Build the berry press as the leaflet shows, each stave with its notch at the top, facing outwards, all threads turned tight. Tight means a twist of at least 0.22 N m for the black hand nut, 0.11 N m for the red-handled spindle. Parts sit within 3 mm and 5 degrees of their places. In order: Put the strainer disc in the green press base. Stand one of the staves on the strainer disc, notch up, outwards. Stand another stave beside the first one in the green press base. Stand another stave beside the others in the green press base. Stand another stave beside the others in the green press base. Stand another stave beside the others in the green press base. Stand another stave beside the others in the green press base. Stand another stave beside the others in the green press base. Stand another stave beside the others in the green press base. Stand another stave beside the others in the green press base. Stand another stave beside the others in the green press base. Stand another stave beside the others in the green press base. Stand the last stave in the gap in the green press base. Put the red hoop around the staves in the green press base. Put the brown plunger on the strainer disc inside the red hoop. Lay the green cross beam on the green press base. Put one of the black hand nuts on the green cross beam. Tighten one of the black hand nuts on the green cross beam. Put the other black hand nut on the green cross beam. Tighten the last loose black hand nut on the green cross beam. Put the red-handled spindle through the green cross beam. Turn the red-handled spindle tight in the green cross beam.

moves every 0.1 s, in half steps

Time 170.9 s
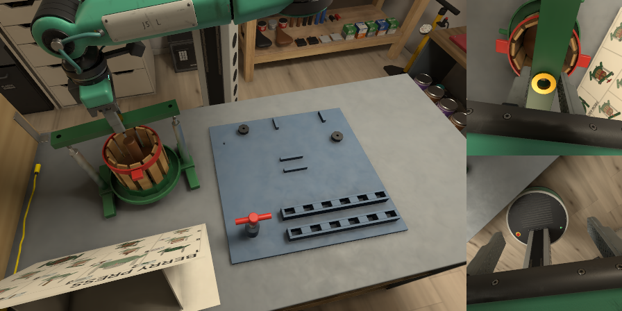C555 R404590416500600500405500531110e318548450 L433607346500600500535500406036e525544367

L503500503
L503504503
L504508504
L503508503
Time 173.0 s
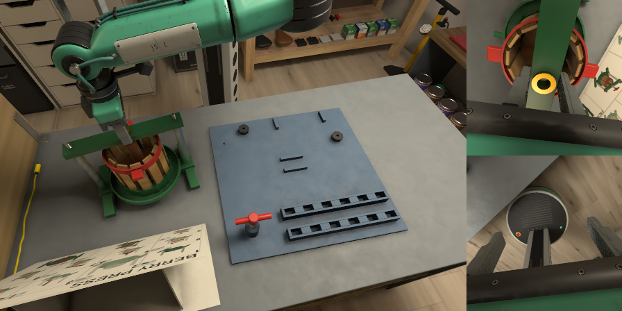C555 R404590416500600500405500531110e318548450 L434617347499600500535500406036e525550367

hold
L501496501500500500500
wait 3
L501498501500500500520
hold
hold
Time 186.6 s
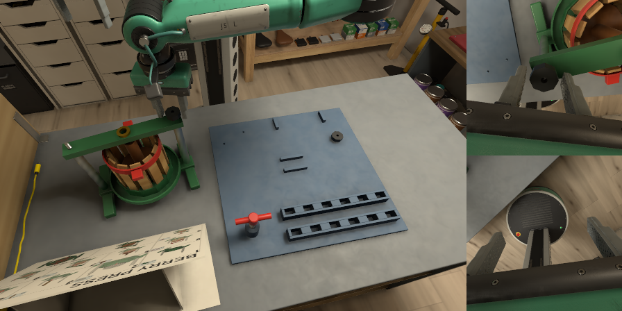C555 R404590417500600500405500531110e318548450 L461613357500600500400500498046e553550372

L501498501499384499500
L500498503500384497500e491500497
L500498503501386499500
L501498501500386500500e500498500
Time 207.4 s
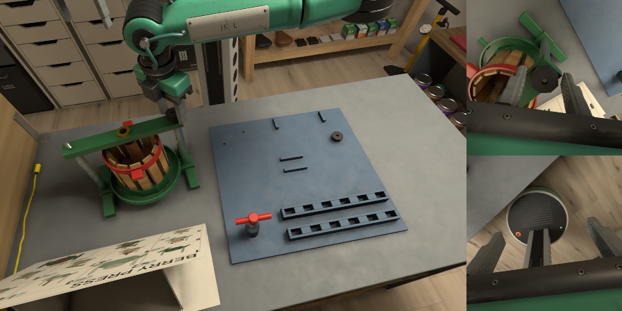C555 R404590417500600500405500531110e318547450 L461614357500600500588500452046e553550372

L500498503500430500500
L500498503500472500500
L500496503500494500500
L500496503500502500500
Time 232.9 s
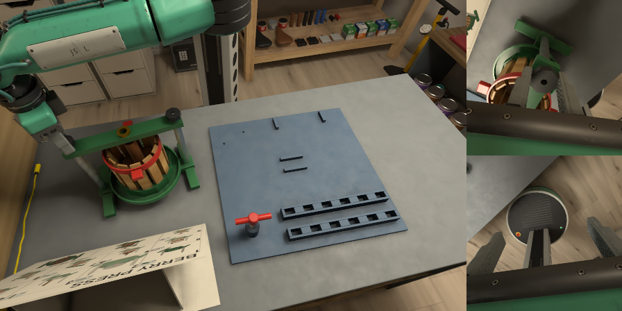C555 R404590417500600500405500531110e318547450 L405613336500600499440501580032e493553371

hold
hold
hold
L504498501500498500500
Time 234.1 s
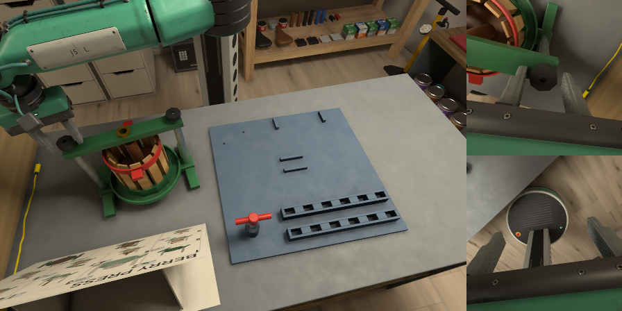C555 R403590417500600500405500531110e318547450 L405613337500600500414500449045e493554371

L504498501500386500500
L503496500500384500500
L503498503500386500500e493502501
L503498503500384500500
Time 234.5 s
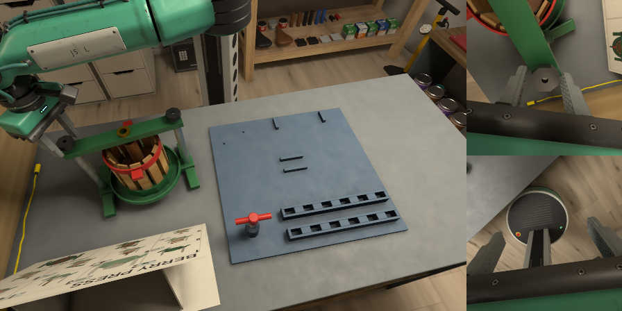C555 R404590416500600500405500531110e318547450 L405613337500600500483500401045e493553371

L503498503500386500500e492498500
L503500503501386499500
L503496500500384500500
L503498503499384499500e493500501
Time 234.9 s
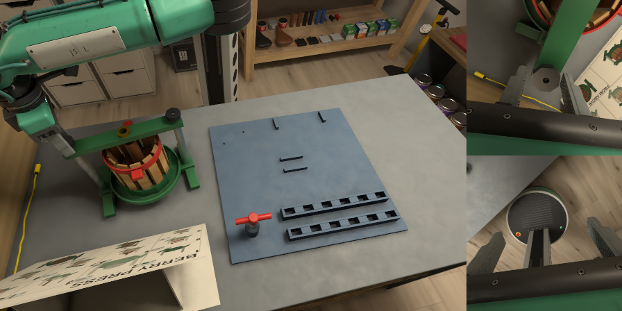C555 R403590417500600500405500531110e318547450 L405613337500600500563500423045e493553371

L503498503499384499500
L503498503500386500500e492498500
L503498503500386500500
L503498500500386500500
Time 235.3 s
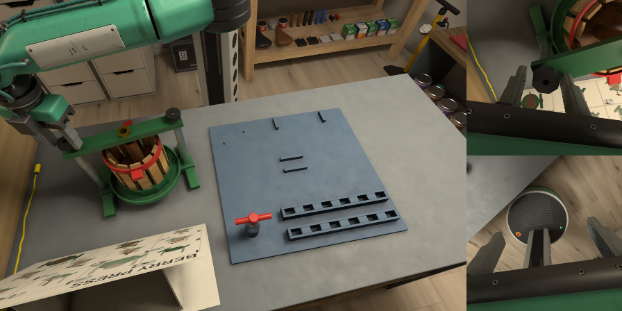C555 R404590417500600500405500531110e318547450 L405613337500600500600500496045e493552371

L503498503500386500500e494500500
L504498501500384500500
L504496501499386499500
L503500503499384499500e496502501
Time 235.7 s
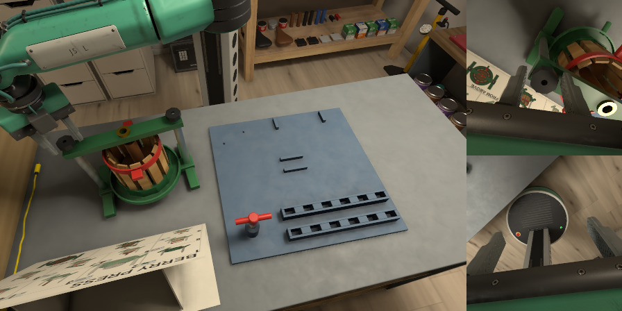C555 R404590417500600500405500531110e318547450 L405613337500600500568499573045e493552371

L501498501500384500500
Re500500500 L501498501500386500480e494496503
L503498503499420499500
L503496503499464499500
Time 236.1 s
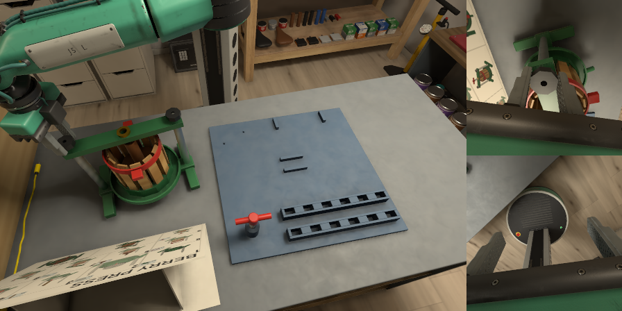C555 R404590416500600500405500531110e318547450 L405613337501600500507500600033e492551371

hold
L504496504499502501500
L504496504500536503500
L504496504501580501490
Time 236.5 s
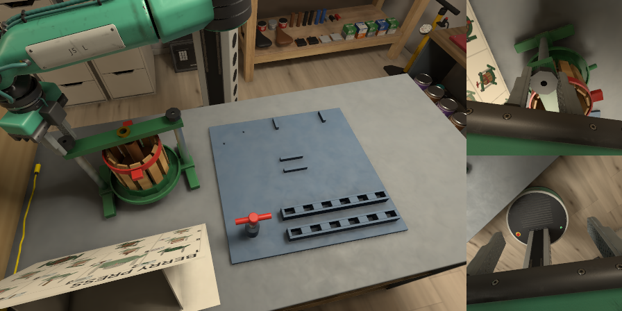C555 R403590416500600500405500531110e318547450 L405613337500600500524500597033e493551371

L503496503500608500500e493504504
L503496503500614500500
L503496503501614501500
L501496501501614501500e493504501
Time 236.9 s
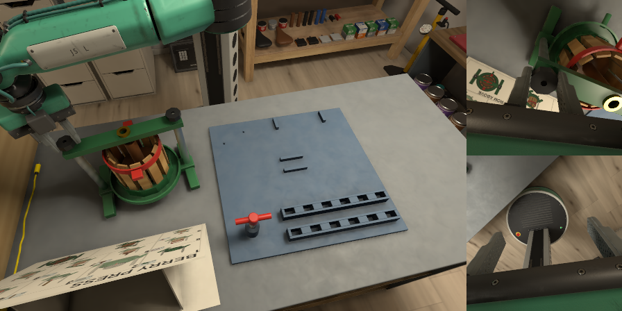C555 R404590417500600500405500531110e318547450 L405613337500600500588500547033e493552371

L501496501501616501500
L500496500499616501500
L500496500500614503500e492502500
L500496500500614503500
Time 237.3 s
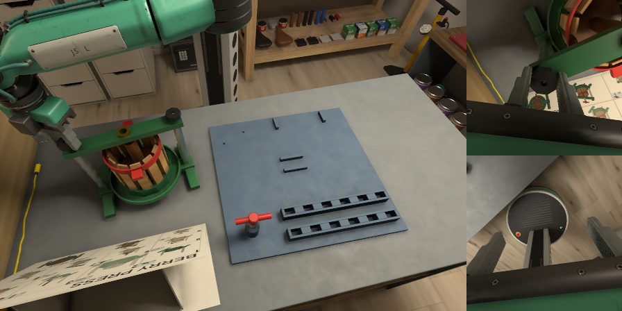C555 R404590417500600500405500531110e318547450 L406613337501600500593499464032e493553371

L497498500500614503500
L497498500501614501500e492504503
L496498501503616503500
L496498501503614503500
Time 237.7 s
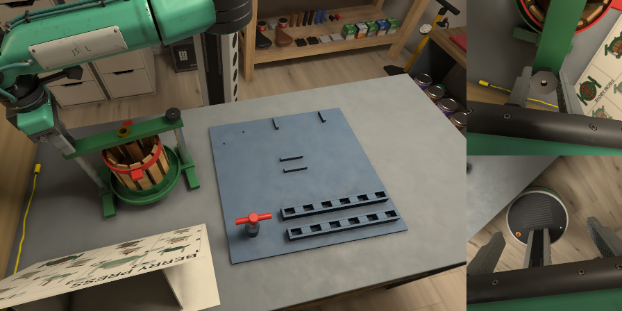C555 R404590417500600500405500531110e318547450 L406613337501600499534499406032e493553371

L496498501503616503500e493500501
L494498503503616503500
L496498504501616501500
L494498506503616500500
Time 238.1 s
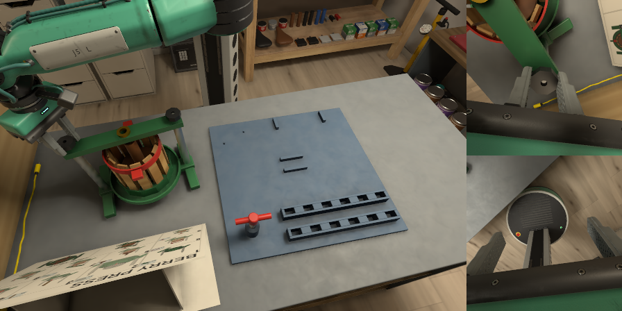C555 R404590416500600500405500531110e318547450 L406613336500600499451499413032e494553370

L494498506503618500500e490504504
L496498507503616500500e489498503
L496498507503616500500e489500503
L497498509503616500500e489506503
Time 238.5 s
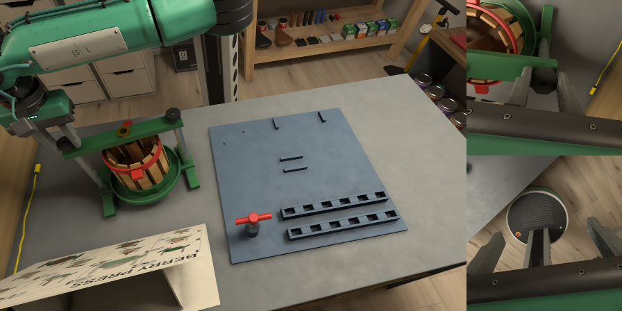C555 R404590416500600500405500531110e318547450 L406613336500600499402500480032e494553370

L497498509503616500500e489504503
L497498509503616500500
L500498508503616500500
L500498508503614500500
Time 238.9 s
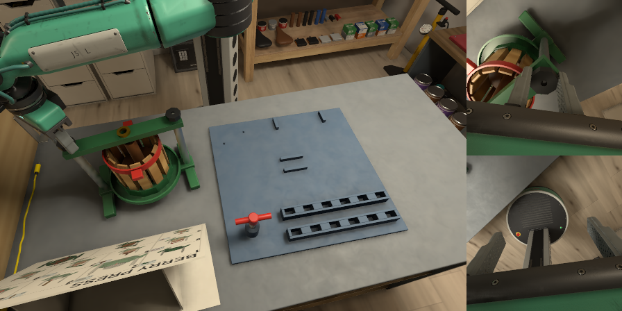C555 R404590416500600500405500531110e318547450 L405613336500600499421500561032e493554370

L500498508501582499500e493500504
L501498507501536499500
hold
hold
L503498503500500500500
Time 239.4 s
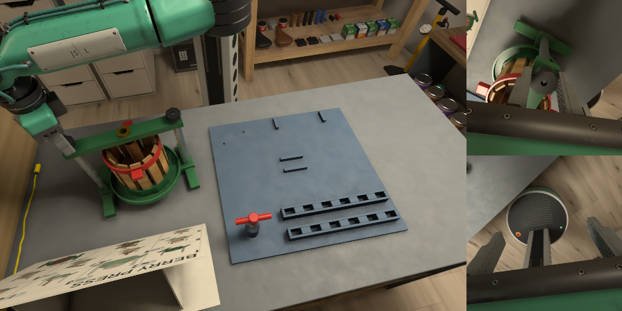C555 R404590416500600500405500531110e318547450 L405613336500600499440500580032e493554371

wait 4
L503498503500500500500
hold
hold
hold
L504498501500500500513
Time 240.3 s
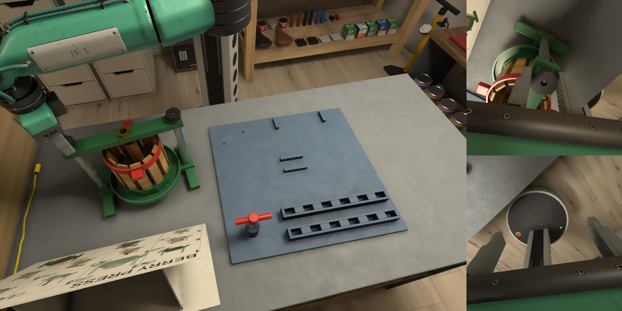C555 R404590417500600500405500531110e318547450 L405613336500600499440501580032e493554371

hold
hold
hold
L503498503500480500500
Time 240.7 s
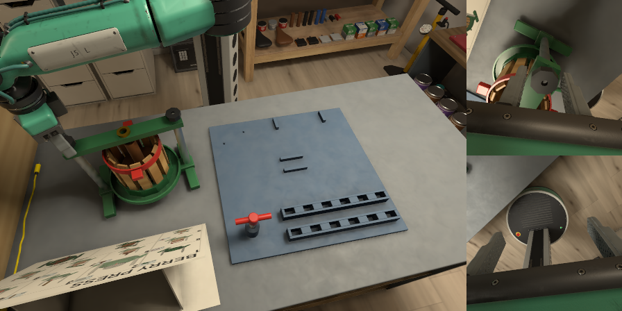C555 R404590417500600500405500531110e318547450 L405613336500600499439501579045e493554371

L503498506500436500500
L501496507500400500500e493502501
L501496504500388500500
L503496503500384500500e493500501
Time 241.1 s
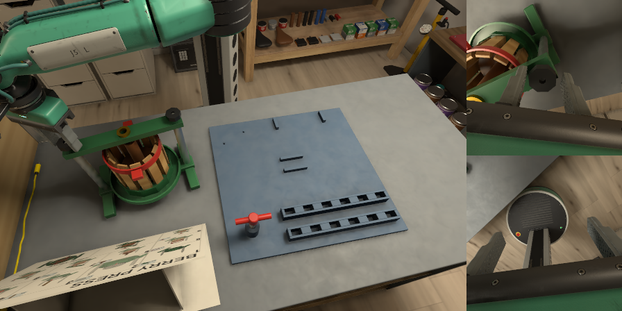C555 R404590417500600500405500531110e318547450 L405613337500600500402500518045e493554371

L503500503500386500500
L503498500500386500500e493498501
L503498503500386500500
L503496503499386499500
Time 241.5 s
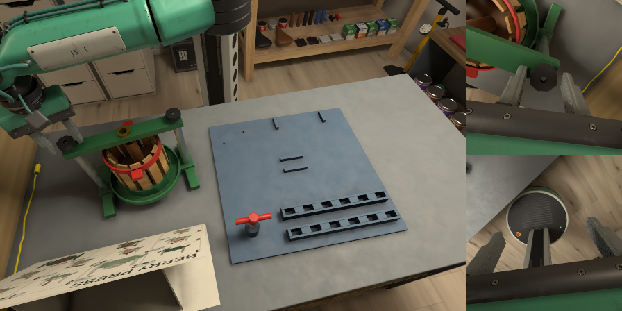C555 R404590417500600500405500531110e318547450 L405613337500600500421500438045e493553371

L503498503499384499500e490500501
L503498503500384500500
L504498501500386500500e492500500
L504500501500384500500
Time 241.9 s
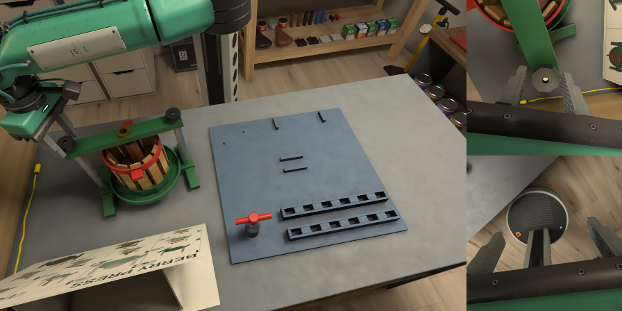C555 R404590417500600500405500531110e318547450 L405613337500600500495500400045e493553371

L501498501500384500500e493500501
L503498503500384500500
L503496503500386500500e494500500
L503498503500384500500
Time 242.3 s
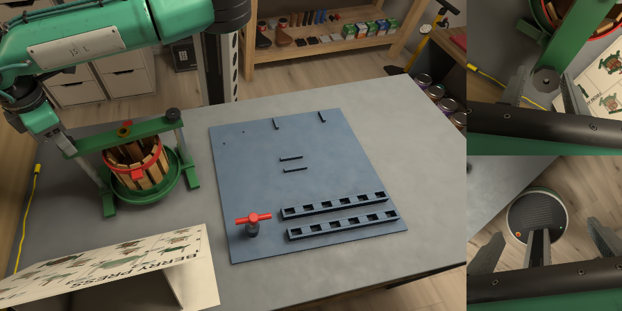C555 R404590417500600500405500531110e318547450 L405613337500600500573500431045e493553371

Re500500500 L503498500500386500500e492498503
L504500501500384500500
L503496503499386499500
L503496503499384499500e492496503
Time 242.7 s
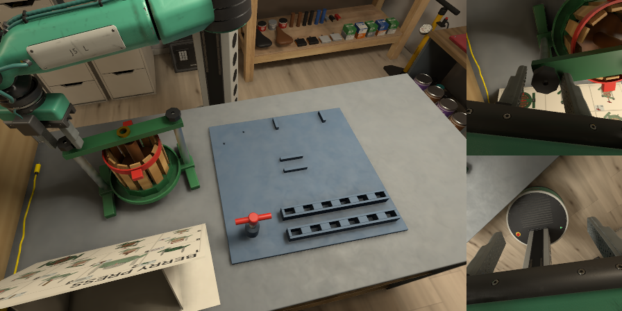C555 R404590417500600500405500531110e318547450 L405613337500600500600500510045e493552371

L503498503500384500500
L503498503500384500500
L504498501500384500500e496500501
L503498500500386500500
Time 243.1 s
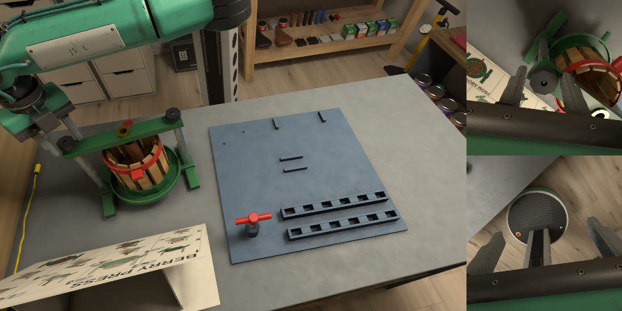C555 R404590416500600500405500531110e318546450 L405613337500600500557500582045e493551371

L503498500500386500500e494494503
L503498503499404499480
L503496503499448499500
L501498504500482500500
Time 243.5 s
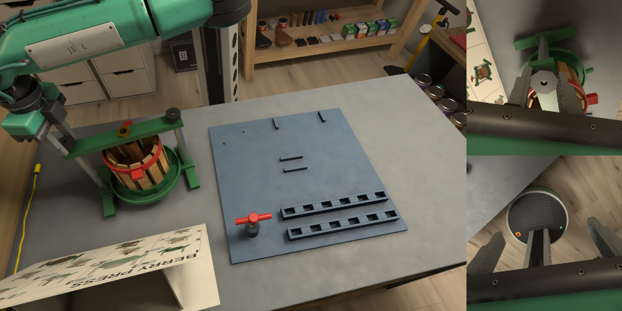C555 R403590416500600500405500531110e318547450 L405613337500600500505500600032e493550371

hold
L501498504500518500500
L501498504501564501491
L501498504501600501500
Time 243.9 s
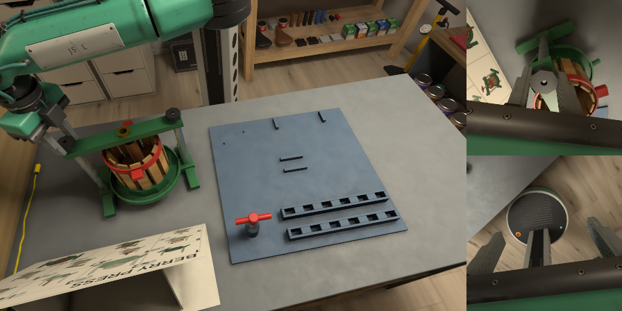C555 R404590417500600500405500531110e318547450 L405613337501600500534500594032e493551371

L503498503501614501500e496508501
L503498503501616501500
L501498501501614501500e497502503
L501498501501614501500
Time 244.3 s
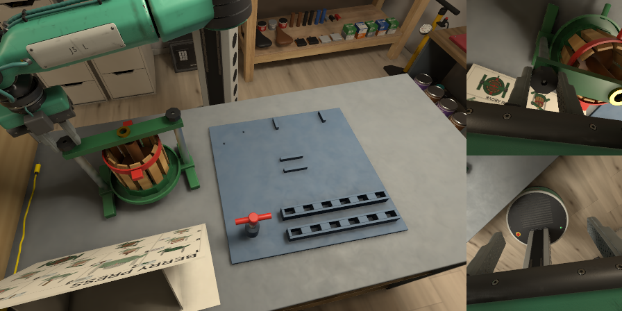C555 R404590417500600500405500531110e318547450 L405613337501600499593500536032e493551371

L501498501503618503500
L499498501503616503500e493508501
L499498501501614501500
L499498501501616501500
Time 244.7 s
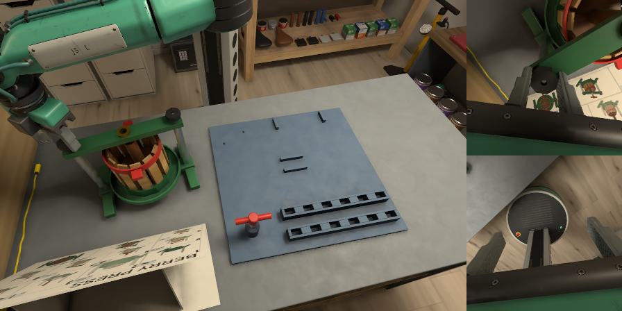C555 R404590417500600500405500531110e318547450 L406613337500600499588499452032e493552371

L499498501501614501500e493508501
L499498501503614500500
L497498503503616500500e490504501
L497498503503616500500
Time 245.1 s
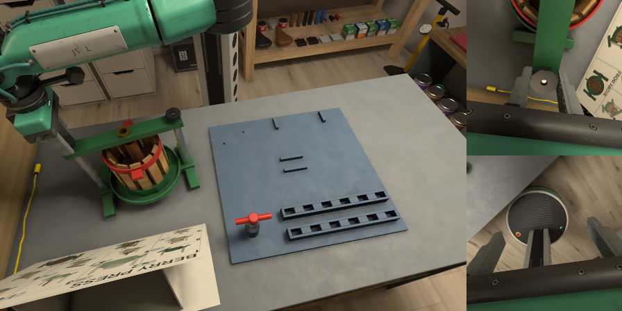C555 R404590417500600500405500531110e318547450 L406613337500600499522499402032e493553371

L497498503503616500500e492504503
L496498504503616500500
L496498504503616500500e489504503
L497498506503616500500
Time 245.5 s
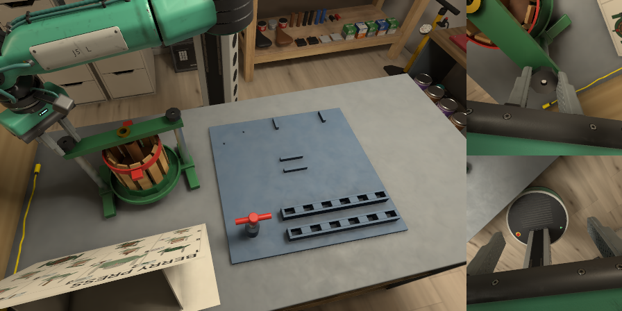C555 R404590416500600500405500531110e318547450 L406613336500600499440499420032e494553370

L497498506503614500500
L497498506503616500500e492504503
L497498506503616500500
L499498507503614500500
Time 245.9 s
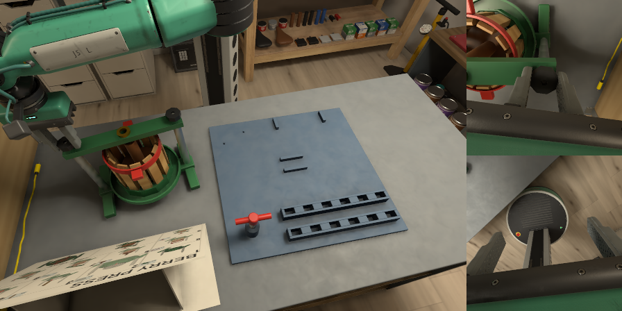C555 R404590416500600500405500531110e318547450 L405613336499600499400499493032e494554370

L499498507503616500500e489504503
L499498507501614499500
L499498507501616499500
L501498507501596499500e487502502
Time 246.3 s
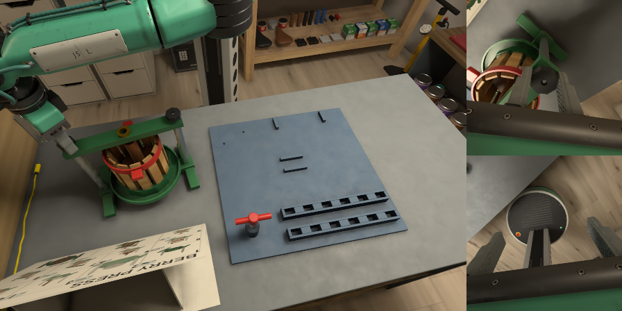C555 R404590416500600500405500531110e318546450 L405614336499600499428500569032e494554370

L501498507501554499500
hold
L501498507501502499500
hold
L503498503500500500500
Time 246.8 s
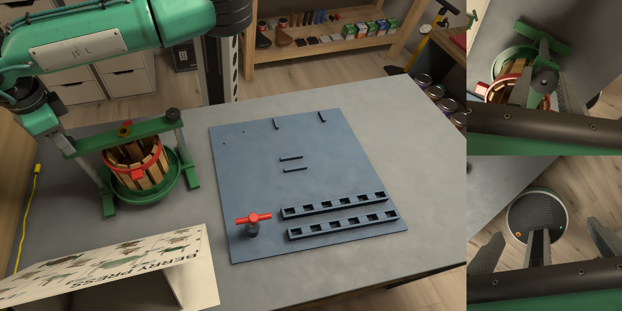C555 R404590416500600500405500531110e318547450 L405614336499600499439500579032e494554370

hold
hold
hold
L503498503500500500500
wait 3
L503498503500500500514
hold
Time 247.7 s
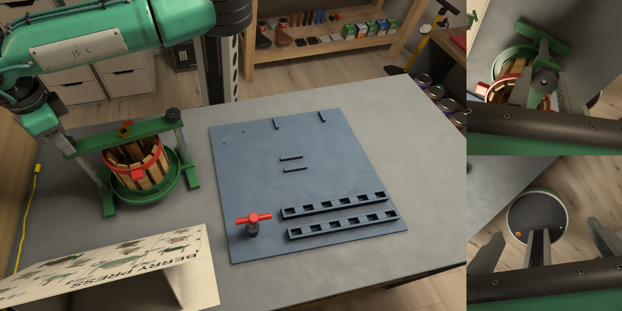C555 R404590417500600500405500531110e318547450 L405614336499600499439500579036e494554370

hold
hold
L504498501500494500500
L503498503501456499500
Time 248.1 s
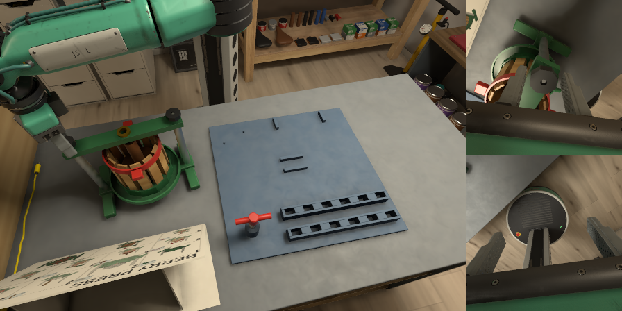C555 R404590417500600500405500531110e318547450 L405614337499600499438500578046e494554370

L501498504501412499500
L501498504500388500500e492500500
L503498503499384499500
L503496503499382499500
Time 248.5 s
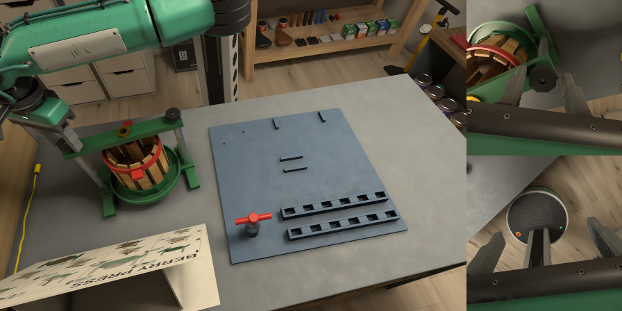C555 R404590417500600500405500531110e318547450 L405614337500600500401500516046e493554371

L503498503500384500500e494500500
L504498501500384500500
L504498501500384500500e494500500
L503498503500384500500
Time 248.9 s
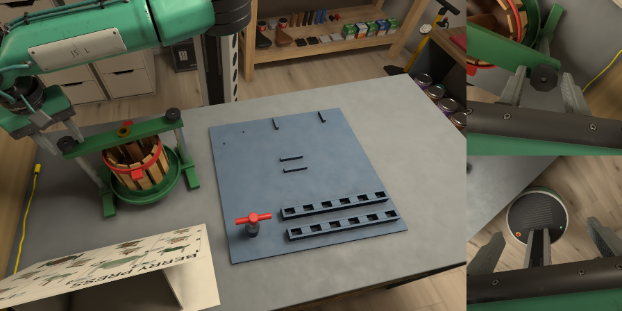C555 R404590417500600500405500531110e318547450 L405614337500600500424500435046e493553371

L501498501499384499500e493498501
L501498501499384499500
Re500500500 L503498503500382500500e492498503
L503498503500384500500
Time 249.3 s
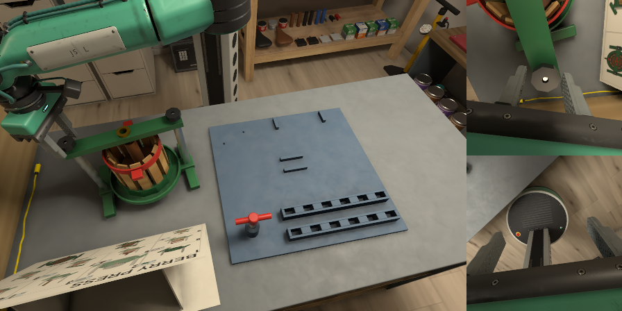C555 R404590417500600500405500531110e318546450 L405614337500600500501500400046e493553371

L504496501500384500500
L503496503500384500500e490498501
L503500503500384500500
L501498501500384500500
